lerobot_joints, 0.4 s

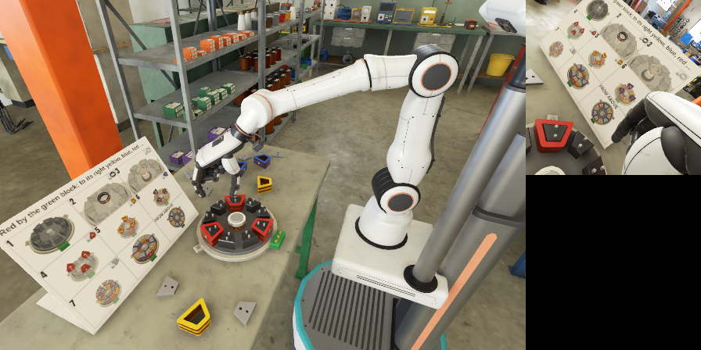R joints -17 -3 114 5 38 -31, 563 214 108, -1 3 -100, 88 48 1, 46, tips 21 20 177, 21 113 178, 9 63 101, -14 58 88, -31 57 81. Torso joints 352. Base. Camera 166 790 660, 32 -75 -58, -92 -39 0
{"j1.pos": -17.2, "j2.pos": -3.4, "j3.pos": 114.4, "j4.pos": 5.3, "j5.pos": 38.3, "j6.pos": -30.6, "grip.pos": 34, "thumb_x.pos": 21.5, "thumb_y.pos": 20.2, "thumb_z.pos": 176.7, "index_x.pos": 20.9, "index_y.pos": 112.6, "index_z.pos": 178.2, "middle_x.pos": 8.6, "middle_y.pos": 62.6, "middle_z.pos": 100.6, "ring_x.pos": -14.0, "ring_y.pos": 57.7, "ring_z.pos": 87.8, "little_x.pos": -30.7, "little_y.pos": 56.5, "little_z.pos": 80.8, "t1.pos": 352.5, "forward.pos": 0.0, "left.pos": 0.0, "turn_left.pos": 0.0}

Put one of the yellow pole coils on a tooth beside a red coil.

{"j1.pos": -13.7, "j2.pos": -3.7, "j3.pos": 114.6, "j4.pos": -26.2, "j5.pos": 39.1, "j6.pos": 16.5, "grip.pos": 34, "thumb_x.pos": 21.7, "thumb_y.pos": 20.0, "thumb_z.pos": 176.7, "index_x.pos": 21.6, "index_y.pos": 113.1, "index_z.pos": 178.2, "middle_x.pos": 9.2, "middle_y.pos": 61.5, "middle_z.pos": 104.7, "ring_x.pos": -14.0, "ring_y.pos": 57.5, "ring_z.pos": 93.0, "little_x.pos": -30.7, "little_y.pos": 56.5, "little_z.pos": 82.8, "t1.pos": 352.5, "forward.pos": 0.0, "left.pos": 0.0, "turn_left.pos": 0.0}
